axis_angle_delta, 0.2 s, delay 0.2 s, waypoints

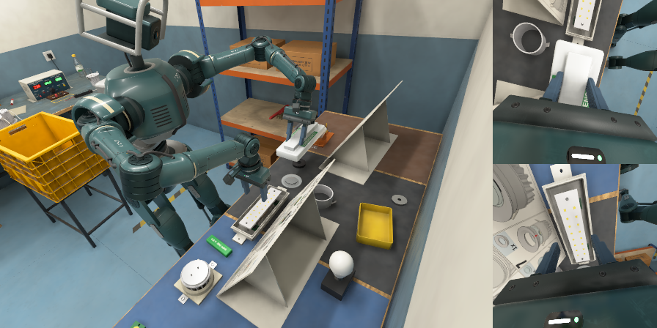R 445 -59 122, 1 8 -100, -99 17 0, 60. L 490 210 178, -6 -35 -94, -99 17 0, 43. Base. Camera 772 -632 754, -41 68 -61, 89 45 -10

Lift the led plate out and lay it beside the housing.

right position: 0.4 2.6 0.4; rotation: -0.98 0.20 0.00 4.0
left position: 0.1 0.3 0.1; rotation: 0.92 0.37 0.13 0.3; gripper: 3.3
base: 0.0 0.0 0.0
